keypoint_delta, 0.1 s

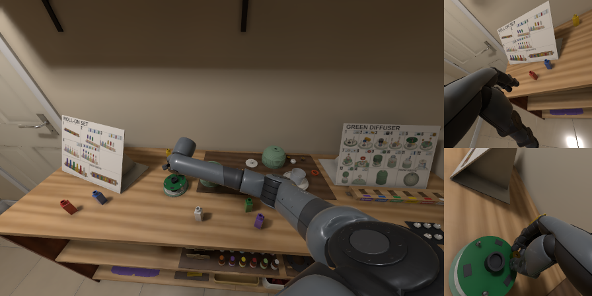R -221 550 510, 1 100 -1, -67 2 74, 9, tips 16 32 123, 25 59 124, 6 56 124, -13 41 58. L -548 319 72, -1 100 -1, 43 -1 -90, 96, tips 17 13 122, 29 -106 123, 6 -107 125, -18 -107 121. Base. Head -25 38. Camera 611, 0 62 79, 100 0 0

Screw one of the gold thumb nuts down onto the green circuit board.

R497501499488501502516500498t502511497i499495498m500495498r500500500 L500500500 B500500500 E501500
